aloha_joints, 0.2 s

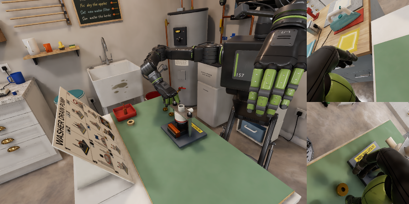R joints 93 81 -92 113 123 -70 -62, 362 -286 73, 1 1 -100, 3 100 1, 40, tips 15 20 124, 24 74 126, 7 74 125, -10 40 66, -21 40 59. L joints 101 24 -59 89 65 -108 55, 527 94 304, 0 0 -100, -100 0 0, 96, tips 15 12 123, 21 -106 124, 4 -106 125, -13 -107 122, -28 -104 102. Torso joints 403. Base. Camera 911 131 496, -62 -61 -49, -64 76 -12
[1.763, 0.412, -1.026, 1.562, 1.131, -1.889, 0.963, 1.00, 0.015, 0.012, 0.123, 0.021, -0.106, 0.124, 0.004, -0.106, 0.125, -0.013, -0.107, 0.122, -0.028, -0.104, 0.102, 1.623, 1.412, -1.606, 1.969, 2.147, -1.226, -1.090, 0.41, 0.015, 0.020, 0.124, 0.024, 0.074, 0.126, 0.007, 0.074, 0.125, -0.010, 0.040, 0.066, -0.021, 0.040, 0.059, 0.403, 0.000, 0.000, 0.000]

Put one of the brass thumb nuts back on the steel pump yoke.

[1.763, 0.413, -1.026, 1.563, 1.132, -1.889, 0.963, 1.00, 0.015, 0.012, 0.123, 0.021, -0.106, 0.124, 0.004, -0.106, 0.125, -0.013, -0.107, 0.122, -0.028, -0.104, 0.102, 1.569, 1.415, -1.628, 1.965, 2.127, -1.184, -1.149, 0.42, 0.015, 0.020, 0.124, 0.024, 0.075, 0.126, 0.007, 0.075, 0.125, -0.010, 0.040, 0.065, -0.021, 0.040, 0.059, 0.404, 0.000, 0.000, 0.000]
